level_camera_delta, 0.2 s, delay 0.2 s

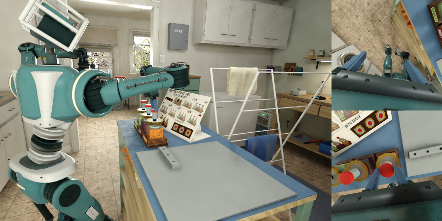R -53 260 1029, 19 98 8, 35 1 -94, 39. L -494 181 1178, 0 100 0, 87 0 -49, 110. Base. Camera 469, 1 25 97, 100 -3 0

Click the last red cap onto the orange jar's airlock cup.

R500515500499500501490 L501501501500500500500 B500500500
